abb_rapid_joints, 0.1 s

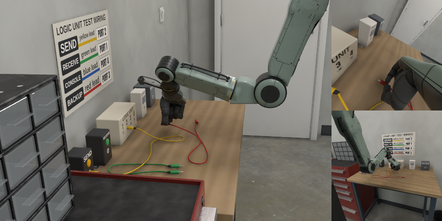R joints -21 12 95 -30 -103 92, 570 87 894, 7 17 -98, 24 -96 -15, 0, tips 21 42 129, 25 66 131, 8 53 76, -13 52 68. Torso joints 749. Base. Camera -229 1215 1438, 55 -77 -33, -82 -57 -4
MoveAbsJ [-20.8,11.5,95.5,-29.8,-103.2,91.6], vmax, fine, tool0;
g_MoveTo 0.0;
Set_thumb [21.4,42.4,129.1];
Set_index [24.5,66.5,131.4];
Set_middle [8.4,53.5,75.9];
Set_ring [-13.3,51.9,68.0];
Set_torso [748.7];
Set_base [0.0,0.0,0.0];

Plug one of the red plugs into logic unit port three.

MoveAbsJ [-21.5,12.1,94.7,-28.5,-102.9,91.3], vmax, fine, tool0;
g_MoveTo 0.2;
Set_thumb [25.6,65.7,115.1];
Set_index [29.8,44.4,116.1];
Set_middle [8.4,53.5,75.8];
Set_ring [-13.8,51.5,68.2];
